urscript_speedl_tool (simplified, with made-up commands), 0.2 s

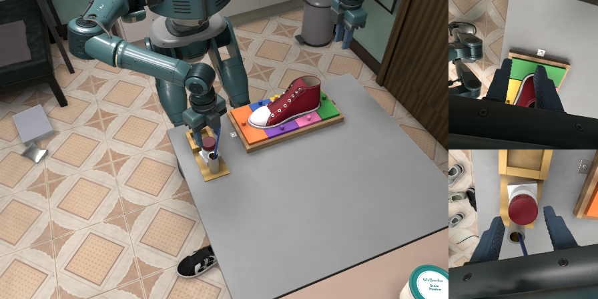R -91 815 715, 0 100 0, 75 0 66, 52. L 317 725 1000, 0 100 1, 35 1 -94, 30. Base. Camera 1647, -4 77 63, 100 6 0

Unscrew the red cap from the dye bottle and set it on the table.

right: speedl(in_tool([0.000, -0.001, 0.070, 0.03, -0.03, 0.00]), a=5)
right: rq_move(134)
left: speedl(in_tool([0.000, 0.000, 0.000, 0.00, 0.00, 0.00]), a=5)
left: rq_move(185)
set_base([0.000, 0.000, 0.00])
